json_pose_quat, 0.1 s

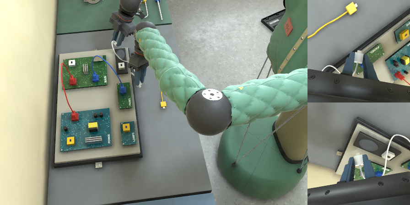R 816 -231 108, 36 9 -93, -60 78 -16, 21. L 741 -7 95, 18 31 -93, 67 66 35, 21. Base. Camera 786 827 1131, -7 -57 -82, -99 13 -1
{"right": {"position": [0.816, -0.231, 0.108], "rotation": [0.189, -0.331, 0.924, -0.021], "gripper": 0.021}, "left": {"position": [0.741, -0.007, 0.095], "rotation": [0.027, 0.374, 0.910, 0.179], "gripper": 0.021}, "base": [0.000, 0.000, 0.000]}

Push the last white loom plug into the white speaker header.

{"right": {"position": [0.854, -0.214, 0.118], "rotation": [0.245, -0.227, 0.942, -0.017], "gripper": 0.000}, "left": {"position": [0.753, -0.038, 0.101], "rotation": [0.109, 0.288, 0.942, 0.134], "gripper": 0.000}}
